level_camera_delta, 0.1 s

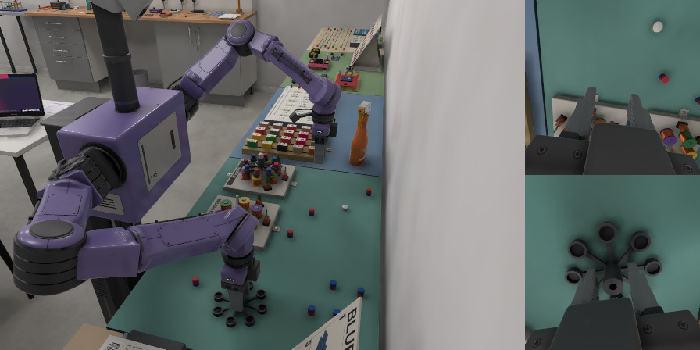R -59 706 596, 0 100 0, -27 0 -96, 41. L 178 586 1054, 0 100 0, -27 0 -96, 44. Base. Camera 732, 0 53 85, 100 1 0

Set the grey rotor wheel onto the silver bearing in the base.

R500500500500500500500 L500500500500500500500 B500500500
